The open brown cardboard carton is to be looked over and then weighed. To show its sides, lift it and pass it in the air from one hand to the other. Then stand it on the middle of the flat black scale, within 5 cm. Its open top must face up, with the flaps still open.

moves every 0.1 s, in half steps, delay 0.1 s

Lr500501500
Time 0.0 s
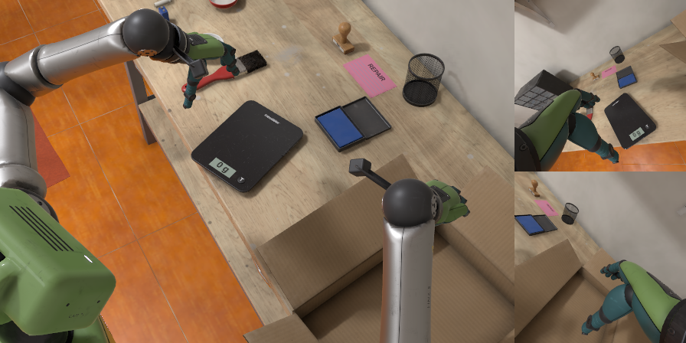C554 R561740390501600500571500570096t515488623i521606624m504606625r487607622l472604602e533730297 L471729462499600500428499430096t515512623i521394624m504394625r487393622l472396602e379721457

L509508495502504496500t500494501i500506501m500506500r500506500l500504502
L526518487505512487500t500489501i500511501m500512500r500512500l500509504
L539526477506520480500t500488501i500512501m500512500r500512500
L543532470508524476500t500488500i500512500m500512500r500512500
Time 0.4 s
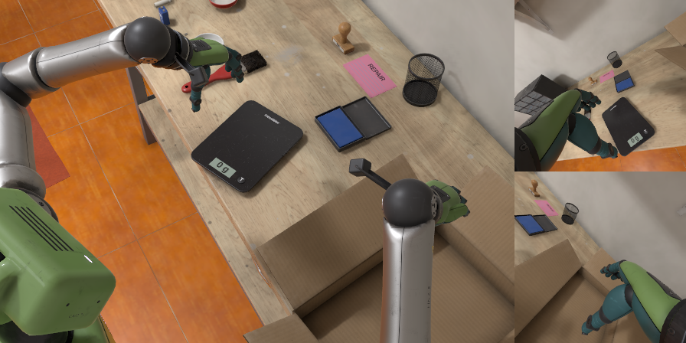C554 R561740390501600500571500570096t515488623i521606624m504606625r487607622l472604602e533730297 L475732460506600502424505435085t515504624i521404626m504403625r487402622l472402605e378721457

L542534466509524475500t500488500i500511500m500512500r500512500l501505503
L542534460511526473500t500488500i500511500m500512500r500512500l501510503
L538532459511526473500t500488500i500511500m500512500r500512500l501515503
L534532457508526473500t500489500i500511500m500512500r500512500l500515501
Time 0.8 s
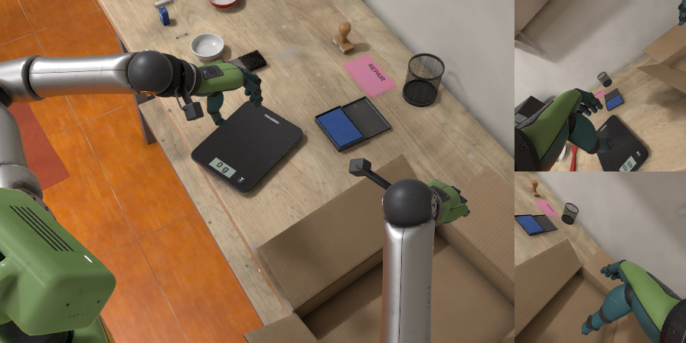C554 R561740390501600500571500570096t515488623i521606624m504606625r487607622l472604602e533730297 L486740451527596507416527453053t515487624i521420626m504419625r488419622l473415609e370716455

L533532456508526473500t500491500i500505500m500505500r500505500l500511500
L530530456508526473500t500498500i500505500m500505500r500504500l500503500
L527530456508526473500t500498500l500502500
L525530457509528472500t500497499i500504499
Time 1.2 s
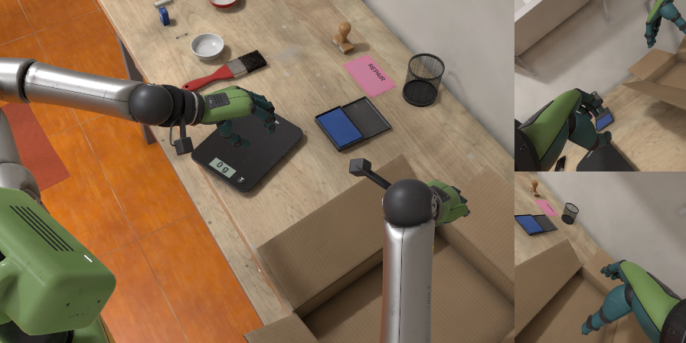C554 R561740390501600500571500570096t515488623i521606624m504606625r487607622l472604602e533730297 L492746443544590506415543470039t515480625i521427626m504427625r488426622l473424609e367711454

L523528460509528472500t501488498i500507499m500504499e501530499
L520526460509526475500t500498500i500501500m500501500e500550497
L517526460509526475500t500503501i500498501m500499500
L515526464509526475500
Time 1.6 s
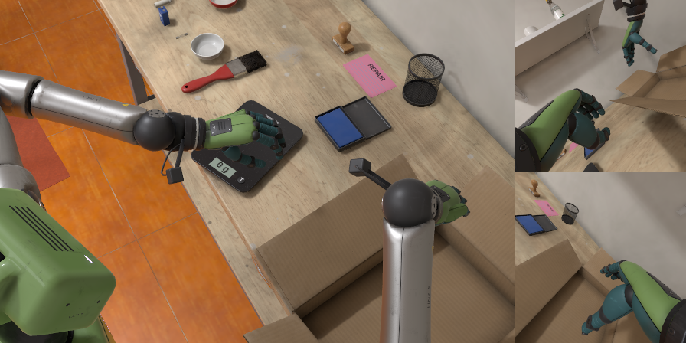C554 R561740390501600500571500570096t515488623i521606624m504606625r487607622l472604602e533730297 L498752432564577500423563494031t515476624i521430625m504429625r488427622l473425609e367722453

L514524465509524475500i500498500
L514522468508524473500
L512522469508526473500
L511522471509526475500
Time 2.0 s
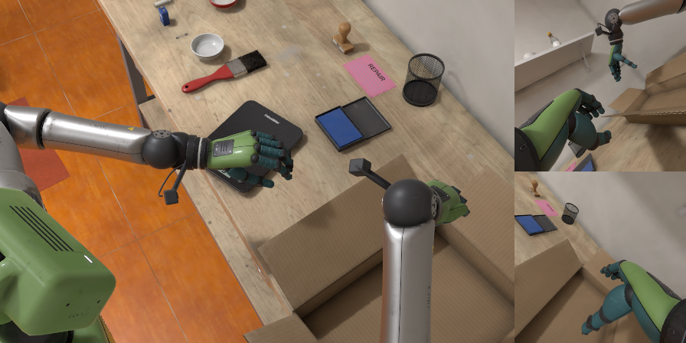C554 R561740390501600500571500570096t515488623i521606624m504606625r487607622l472604602e533730297 L501756425575565492435576510035t515478625i521428625m504428625r488427622l473425609e367737449

L511520473509526475500
L509518478509526475500
L508518479509526475500
L508516482509526475500
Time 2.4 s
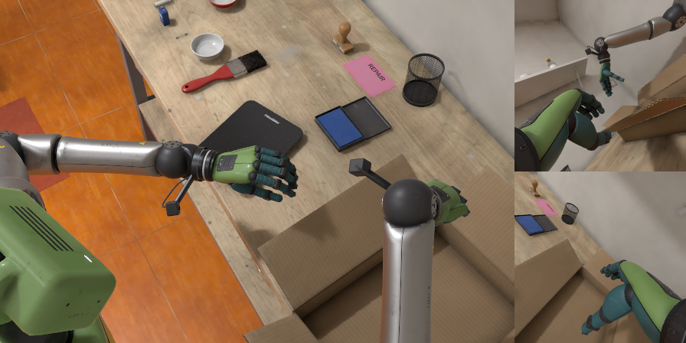C554 R561740390501600500571500570096t515488623i521606624m504606625r487607622l472604602e533730297 L503760418584551481455585527035t515479625i521428625m504428625r488427622l473425609e369752442

L509514486509526475500
L507514488509526475500
L507510490506522478500
L504508493506518483500
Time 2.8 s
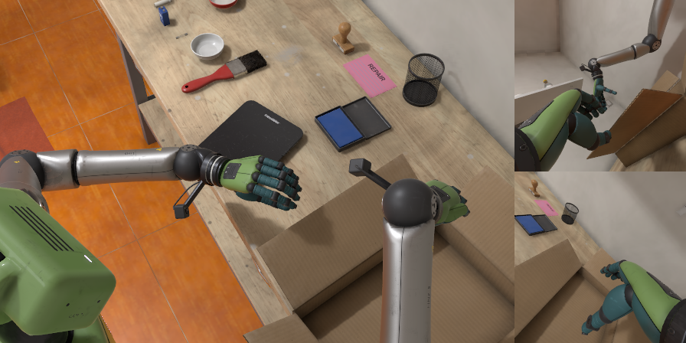C554 R561740390501600500571500570096t515488623i521606624m504606625r487607622l472604602e533730297 L506763414587534466481589540035t515479625i521428625m504428625r488427622l473425609e377764437

L503506497505512490500
hold
hold
L502500496t500499500r500501500l500501500
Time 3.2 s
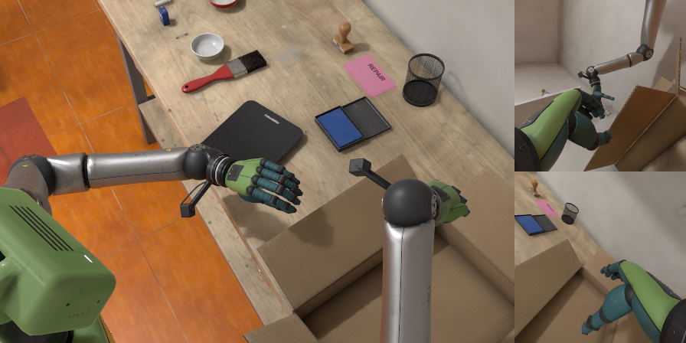C554 R561740390501600500571500570096t515488623i521606624m504606625r487607622l472604602e533730297 L506763414587531462487589543035t515479625i521428625m504428625r488427622l473425609e380765437

L512512481
L524524464t500496500i500503500m500503500r500503500l500502500
L533530453t500494500i500505500m500505500r500505500l500505500
L533534450i500505500m500505500r500505500
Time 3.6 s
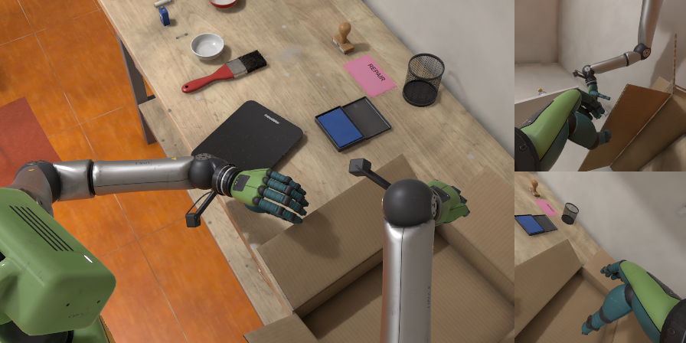C554 R561740390501600500571500570096t515488623i521606624m504606625r487607622l472604602e533730297 L510768407587531461487589543029t515475625i521431625m504431625r488430622l472428609e384770434

L530532453t500495500i500505500m500505500r500505500l500505500
L527528461t500495500i500505500m500505500r500505500l500505500
L518518475t500495500i500505500m500505500r500505500l500505500
L510510485t499495500i500506500m500505500r500505500l500506500
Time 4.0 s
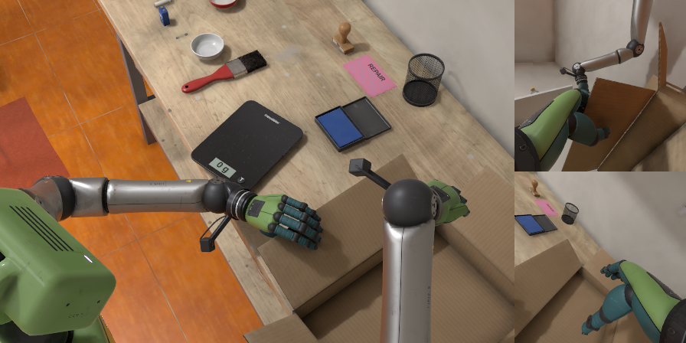C554 R561740390501600500571500570096t515488623i521606624m504606625r487607622l472604602e533730297 L516773399587531461487589543018t516469625i521436626m504436625r488436622l472434609e389774431

Lt499495500i500506500m500505500r500505500l500506500
L501502499t500495500i500506500m500505500r500505500l500506500
Lt500495500i500506500m500505500r500505500l500506500
Lt500495500i500506500m500505500r500505500l500506500
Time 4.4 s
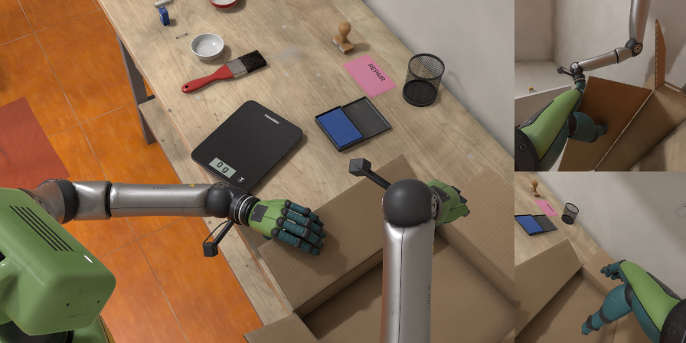C554 R561740390501600500571500570096t515488623i521606624m504606625r487607622l472604602e533730297 L517774397587531462487589543004t515463625i521444626m504443625r488443622l472442609e390775430

R497500500t500502501i500498501m500497500r500497500l500498501 L500498500t500494500i500505500m500505500r500505500l500505500
R483494502506496495500t500508501i500492501m500492500r500492500l500494503 L499484501500504494500t500497499i500502499m500501500r500506500l501504500
R467486503513492491500t500511501i500489501m500488500r500488500l500492504 L497470506499508487500t501485494i499509496m500502498r500505500l501504500
R446476501519488488500t500512500i500487500m500488500r500488500 L491454514499510484500t503472487i499515493m500505496r501505498
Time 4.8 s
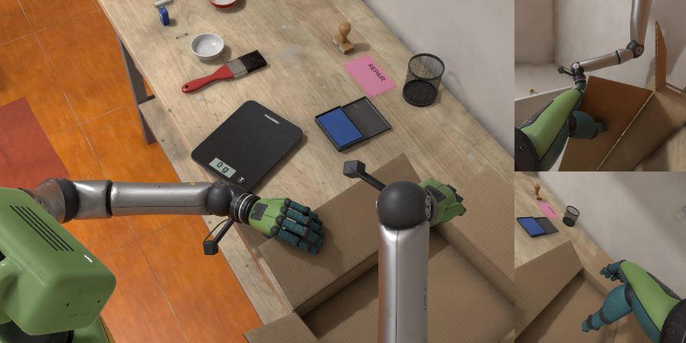C554 R558739391503600503570495572091t515493624i521599626m504601625r488601622l472600604e533731296 L516772397587529460490590543001t515462625i521447626m504447625r487448622l472447610e391775430

R432468501523486484500t500512500i500489500m500488500r500488500l501495502 L485446522501508483500t505463480i498518491m500508495r501506497l501503499
R426464498526484481500t500513500i500489500m500488500r500488500l501493503 L478442529500498486500m501506497l501503499
R427464492526482481500t500514500i500488500m500488500r500488500l500488503 L472446534499490493500t504464481r501505498e466492502
R428466491525484482500t500512500i500489500m500488500r500488500l500485502 L465452541499482496500m501505498e450490500
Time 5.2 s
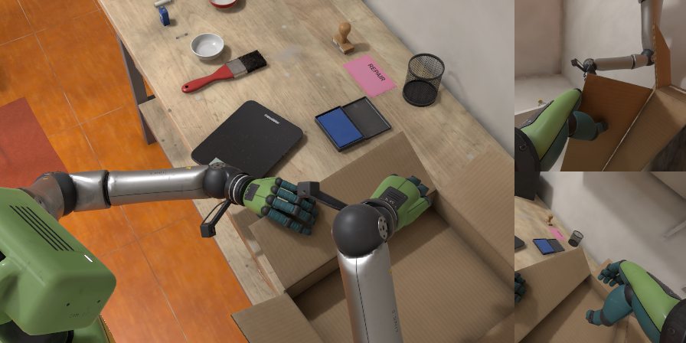C554 R544732391515596522559473576060t515509624i521584626m504585625r488585622l473592608e533736290 L513760403589521459499590544000t516461625i524448625m504448624r487450622l473448610e390773432

R431468491525484482500t500510500i500490500m500489500r500490500l500488500 L460458548497476497500e441486495
R431468491526482484500t500507499i500496499m500498499r500495500l500493499 L456462555499472499500e435488489
R434470488526484484500t500498500i500498500m500499500l500501500 L453464558500470497500
R438474489525484482500t500501500i500498500m500498500r500499500l500497500 L451468562499468496500
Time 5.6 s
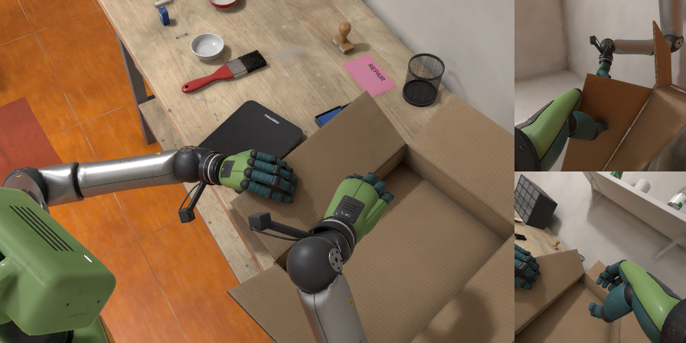C554 R529724390524587543544451575038t515521624i521574625m504575625r488574622l472577609e532742284 L504751415595521476491590543000t517461625i524448625m505448624r488450622l473448610e377769432

R441478492525484482500t501510498i500493499m500496499l500497500 L450474563499468496500
R446484495525484482500t500501500i500499500m500499500l500499500 L450478566499466496500
R450488500525484482500t500505500i500497500m500498500r500499500l500499500 L448480568499466499500t502465481i495517491l501503499
R452494504526482481500t499496501i500503501m500500501 L447482572499466499500
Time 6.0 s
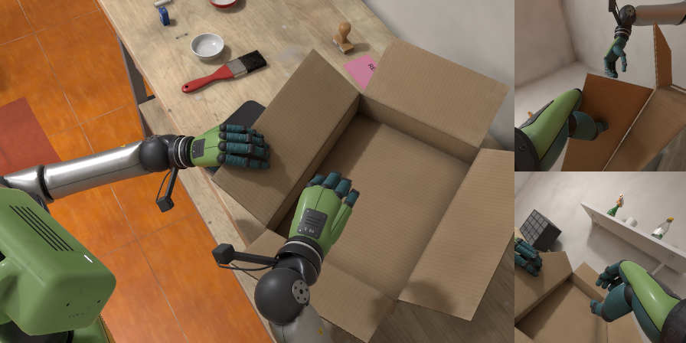C554 R516719389529573562527432568032t515524624i521570625m504572625r488573622l472576609e530748280 L493745430598520500481590540000t517461625i524448625m505448624r488450622l473448610e363767426

R456500508526482481500e478540479 L445484573499468496500
R463508513526484481500i500502500e474544481 L445486573499470496500
R467514520527484482500 L447490572500472497500
R474522527527484482500 L448492573500474497500r501505497l502503499
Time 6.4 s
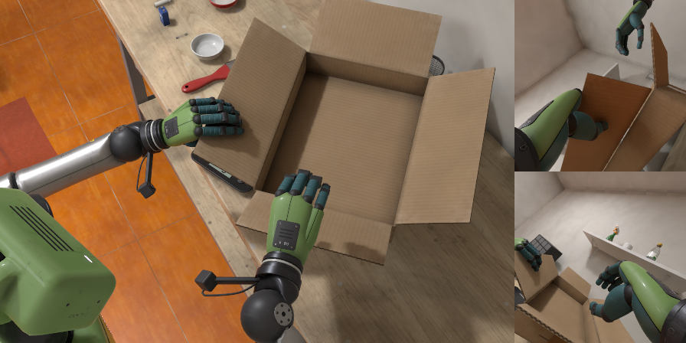C554 R507719392529555578508417555035t515522624i521572625m504572625r488572622l472574609e525757276 L481742447595521523472590534000t516460624i522448625m505448624r488450622l473449610e352766418

R479532533525484482500 L450494569500478497500
R485538539523484484500 L455494564500484497500
R492540541522486485500 L463496554502490496500
R497536535517490486500 L470498541502494496500
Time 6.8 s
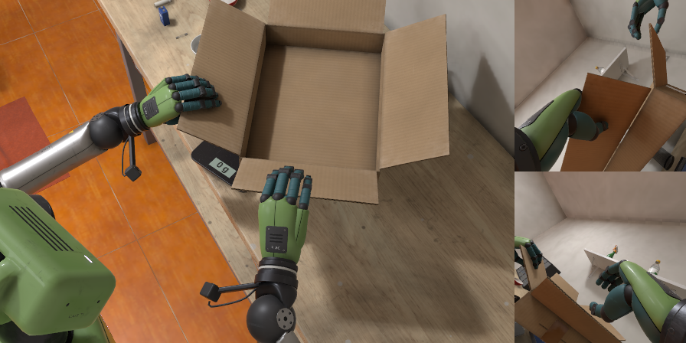C554 R503725400525536590491408539035t515522624i521572625m504572625r488572622l472574609e515770275 L470741463591521536468590530000t516460624i522448625m505449624r488450621l473450610e347765414

R498530530513492491500 L476498530500496497500
R499520520509494495500 L485498519
R501514513506496497500 L493500512
L497500506502500496500
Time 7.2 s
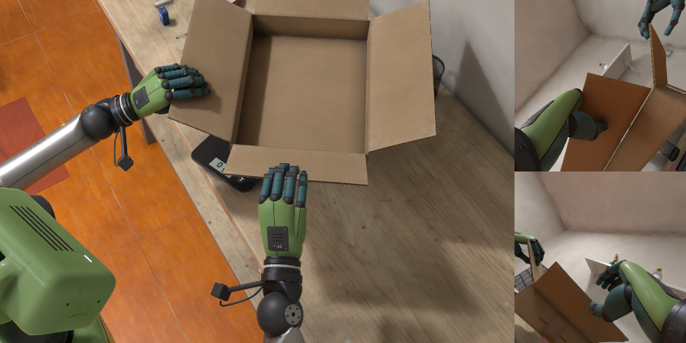C554 R502730406522526594483406530035t515522624i521572625m504572625r488572622l472574609e507777277 L466741469590521538467590529000t516460624i522448625m505449624r488450621l473450610e346764413

R501502501
hold
hold
R489512521501504499500
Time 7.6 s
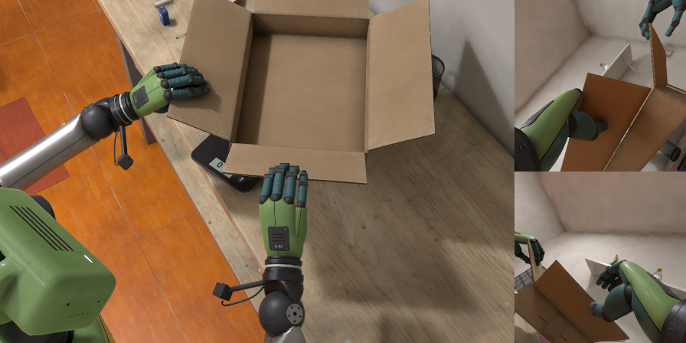C554 R502731406521525594483406529035t515522624i521572625m504572625r488572622l472574609e506778278 L466741469590520538468590529000t516460624i522448625m505449624r488450621l473450610e346764413

R480524540504508499500t500502500i500498500m500497500r500497500l500497500
R483532555t500504500i500495500m500495500r500495500l500495500
R493534556501504499500t500504500m500495500r500495500l500495500
R498530554t500504500i500495500m500495500r500495500l500495500 Lt502466482i497518491m500504498r500504498
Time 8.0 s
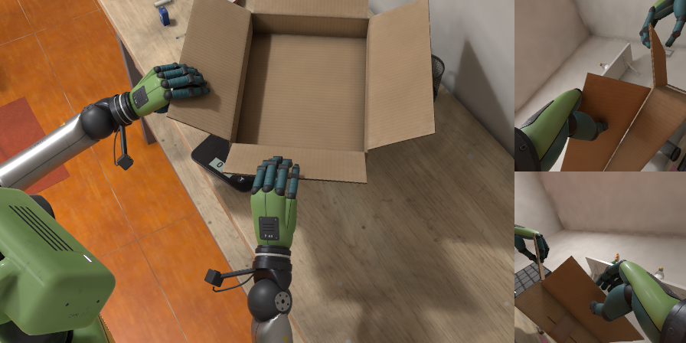C554 R500736416525523594483406528029t515524624i521569625m504568625r488569622l472571609e497783285 L466741469590520538468590529000t516460624i522448625m505449624r488450621l473450610e346764413

R500526547500502500500t500504500i500495500m500495500r500495500l500495500
R503518533i500495500m500495500r500495500l500495500
R502510517t500504500i500495500m500495500r500495500l500495500
R501504507t500504500i500495500m500495500r500495500l500495500
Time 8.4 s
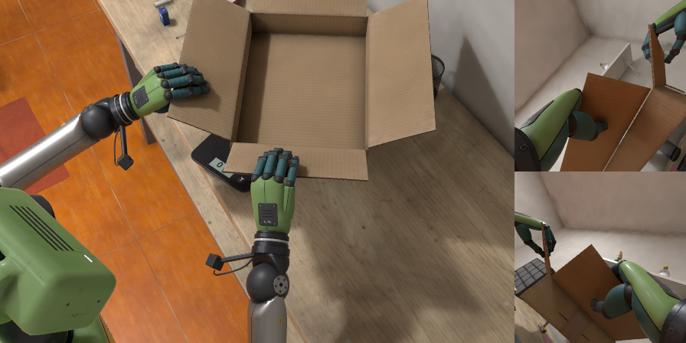C554 R500741425527523594483406528018t515529624i521562625m504562626r488562622l472564609e489785295 L466741469590520538468590529000t516460624i521448625m504449624r488450621l473450610e346764413

Rt500504500i500495500m500495500r500495500l500495500
Rt500504500i500495500m500494500r500495500l501495500
Rt500504500i500495500m500494500r500495500l501495500
Rt500504500i500495500m500494500r500494500l500495500
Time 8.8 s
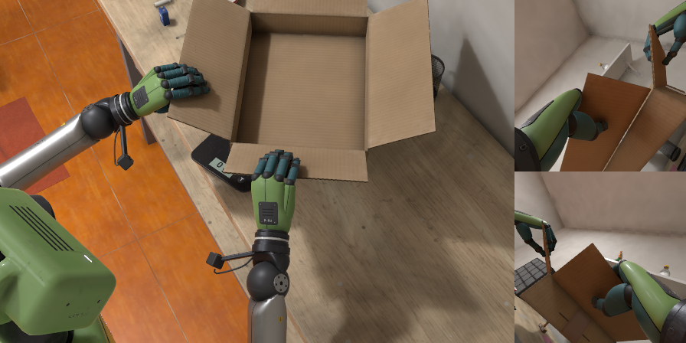C554 R500741425527523594483406528008t515533624i521557626m504556626r488556622l472558609e489785295 L466741469590520538468590529000t516460624i521448625m504448624r488450621l473450610e346764413

Rt500504500i500494500l500496500
Rt500504500l500497500 L500500500500500500500t501473488i499513495m500503499l500501499
Rt500501500i500497499m500499499r500497500l500497500 Lt500491497i500505499m500501500r500501499l500501500
Rt501514495i499492496m500496498r500496500l500495500 L500498500500500497500t500501500i500499500m500499500r500499500l501500500
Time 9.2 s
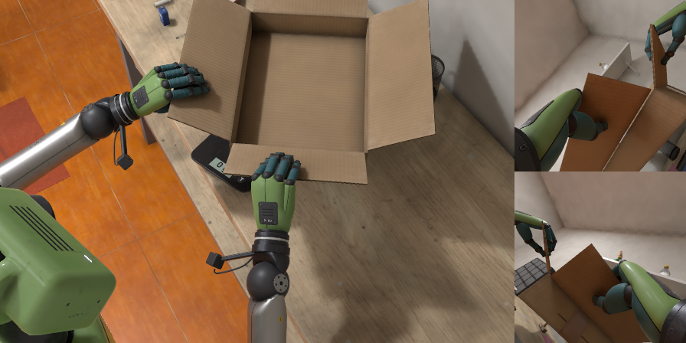C554 R500741425527523593483406528001t515535625i521553626m504551626r488551622l472553609e489785295 L466741469590521538467590529000t516461624i521447625m504448624r488450622l473449610e346764414

Rt503528488i499486493m500493496 Lt500501500r500499500l501499500
Rt504537481i498483491m501492495 Lt500501499i500498499m500498499r500498500l500498500
Rm501494497 Li500497500m500497500r500497500l500498500
Rt503535482 Lt499504500i500493500m500494501r500493500l499493500
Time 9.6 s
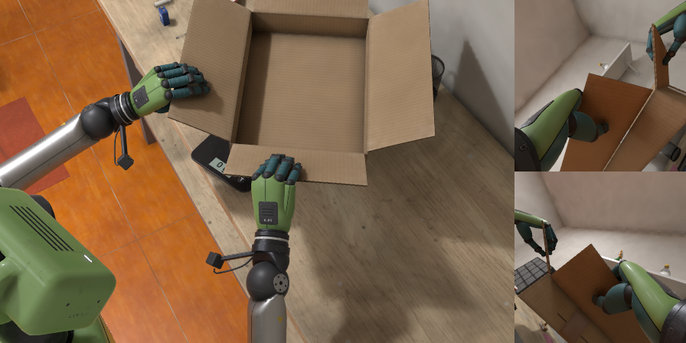C554 R500741425527524593484406529000t516537624i523550626m504548624r488548622l472549609e489785295 L466741469590520538468590529003t516465625i521446625m504447624r487448621l473448610e346764413

Rt503533483m500493496 Lt499506499i500490500m500492501r500492500l499487500
Rt502532484r501495497 Lt498505499i500491500m500493501r500491500l500489500
Lt498504499i500496500l500494499
L497500500t498504499i500498500m500496500r500495500l500496499
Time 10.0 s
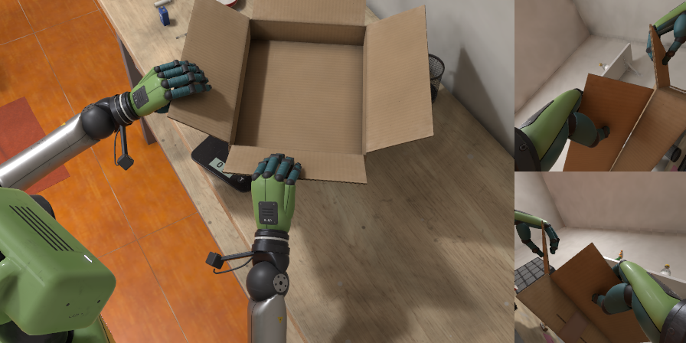C554 R500741425527524593484406529000t517538624i523551625m504549624r488547621l472549609e489785295 L466741469590519538468590529019t515471624i521436625m504438625r487439621l473436610e346764413

L482490501t500506500i500494500m500492500r500491500l500492500
L465480503t500510500i500489500m500487500r500489500l500488500
Rm501492496r501496498l501499499 L446470504t501514501i500485500m500485500r500488500l500485500
R499498499 L435462506t500515500i500485500m500484500r500487500l500487500
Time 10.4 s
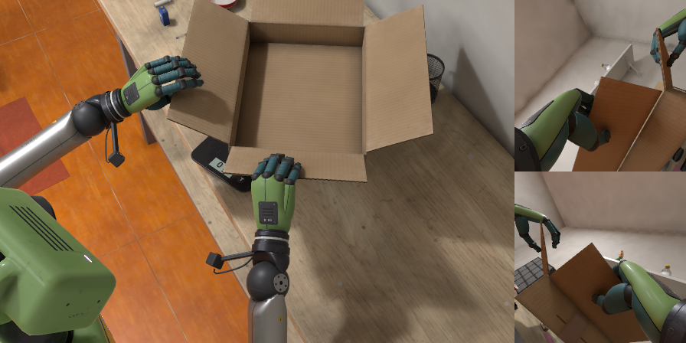C554 R500741425527525593484406529000t517537624i523551625m505549624r488547621l472549609e490785295 L458737470590519538468590529042t515482624i521425625m504425625r487426621l473423609e341761411

R493500493503496500500 L423456512500496500500t500510500r500488500
R485504487503492500500 L419452516500492500500t500505500
R479508481501488499500 L434460518500490500500l500498500
R475514479501482499500 L456474517501488499500l500497500
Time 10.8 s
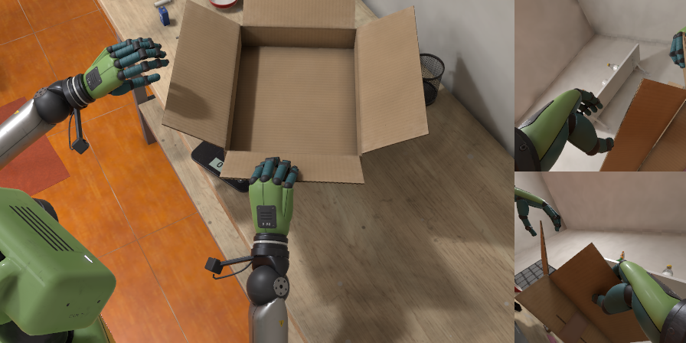C554 R498742423523525594483406529000t517537624i523551625m506549624r488547621l472549609e491785293 L443728473589520542467590528062t515492624i521415625m504414625r487415621l473414609e334755406

R475522479501478499500 L477486513
R475526479500476500500
R481528482500478500500l502499500
R486526485500480500500
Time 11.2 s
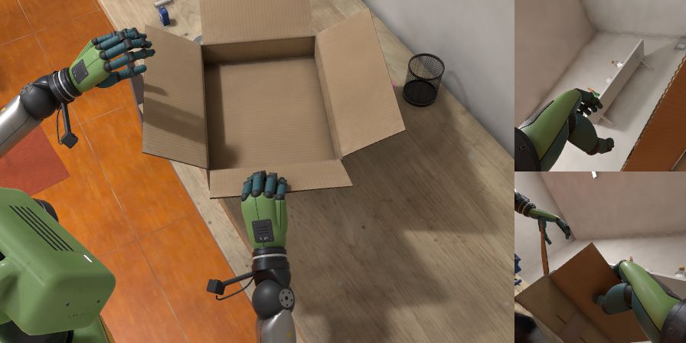C554 R492747419507527596478407528000t517537624i523550625m506549624r488547621l472549609e498782286 L439725475587519546466590527062t515492624i521415625m504414625r487414621l473411609e332753403

R488522490501484499500
R492518491501490499500
R495512494503492500500
R497506497
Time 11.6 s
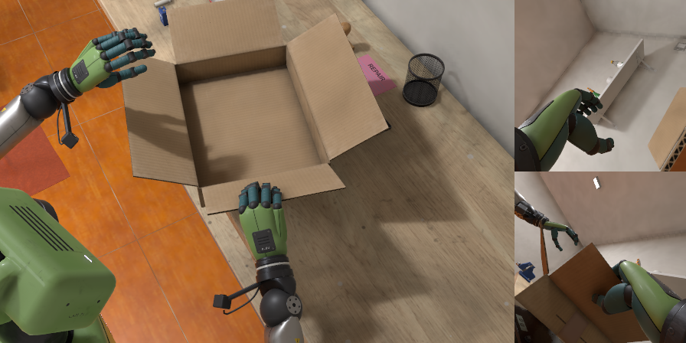C554 R489752416497528596474407526000t517537624i523550625m506549624r488547621l473549609e503780282 L439725475587519546466590527062t515492624i521415625m504414625r487414621l473411609e332753403

R497502500503498500500
R500502500
hold
hold
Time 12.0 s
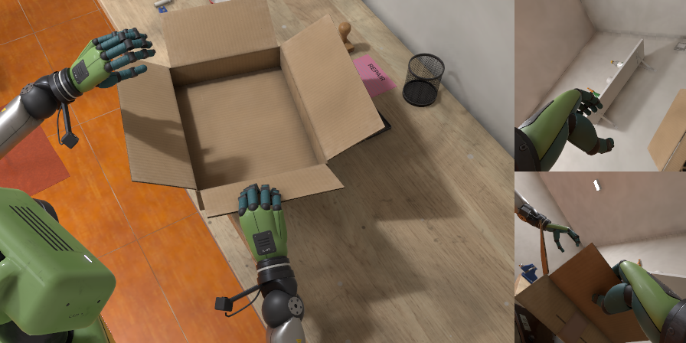C554 R489753416496528596474407526000t517537624i523550625m506549624r488547621l473549609e503779282 L439725475587519546466590527062t515492624i521415625m504414625r487414621l473411609e332753403

R500498500
hold
R500496500
hold
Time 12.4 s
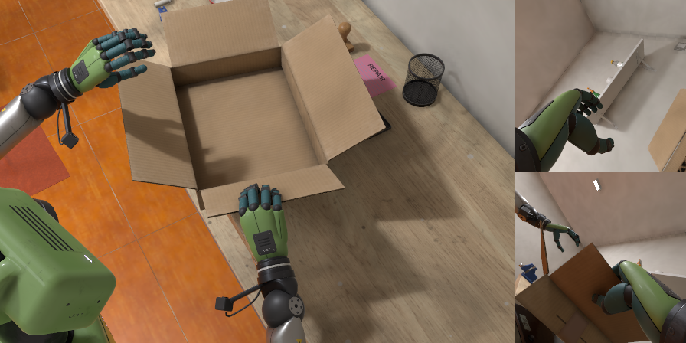C554 R489753416496528596474407526000t517537624i523550625m506549624r488547621l473549609e503779282 L439725475587519546466590527062t515492624i521415625m504414625r487414621l473411609e332753403

hold
hold
R499514499504502502500m499491495r501495497l502498499
R497530500506502503500
